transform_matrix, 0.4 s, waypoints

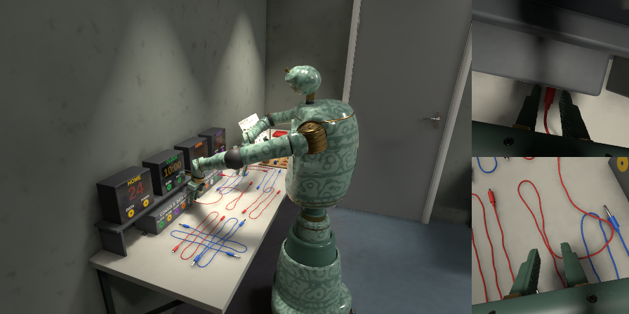R 409 -116 130, 17 40 -90, 92 -40 0, 29. L 629 81 51, 27 -6 -96, -21 -98 0, 26. Base. Camera 149 1291 753, 19 -92 -34, -98 -19 -2
right matrix: 0.363 0.916 0.171 0.409 0.826 -0.401 0.396 -0.116 0.431 -0.003 -0.902 0.130; gripper: 0.029
left matrix: 0.940 -0.213 0.268 0.629 -0.204 -0.977 -0.061 0.081 0.275 0.003 -0.962 0.051; gripper: 0.026
base: 0.000 0.000 0.000

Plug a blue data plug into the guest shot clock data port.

right matrix: 0.363 0.916 0.171 0.408 0.826 -0.401 0.395 -0.116 0.431 -0.002 -0.902 0.130
left matrix: 0.775 -0.584 0.242 0.545 -0.555 -0.812 -0.183 0.072 0.304 0.007 -0.953 0.167
